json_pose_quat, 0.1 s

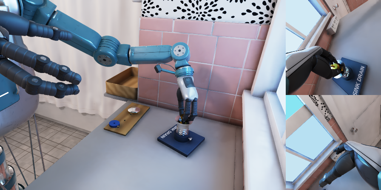R 476 -20 395, 57 75 -33, 67 -66 -34, 96, tips 15 -12 123, 21 106 124, 4 106 125. L 582 375 110, 0 0 -100, -68 74 0, 17, tips 16 -31 124, 24 -63 125, 6 -64 125. Base. Camera 695 -228 469, -37 82 -43, 90 43 3
{"right": {"position": [0.476, -0.020, 0.395], "rotation": [0.350, -0.784, -0.221, -0.462], "gripper": 0.096, "thumb": [0.015, -0.012, 0.123], "index": [0.021, 0.106, 0.124], "middle": [0.004, 0.106, 0.125]}, "left": {"position": [0.582, 0.375, 0.110], "rotation": [0.000, 0.362, -0.932, 0.001], "gripper": 0.017, "thumb": [0.016, -0.031, 0.124], "index": [0.024, -0.063, 0.125], "middle": [0.006, -0.064, 0.125]}, "base": [0.000, 0.000, 0.000]}

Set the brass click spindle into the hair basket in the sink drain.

{"left": {"position": [0.583, 0.374, 0.110], "rotation": [0.000, 0.365, -0.931, 0.001], "gripper": 0.003, "thumb": [0.016, -0.038, 0.123], "index": [0.024, -0.060, 0.125], "middle": [0.006, -0.061, 0.124]}}
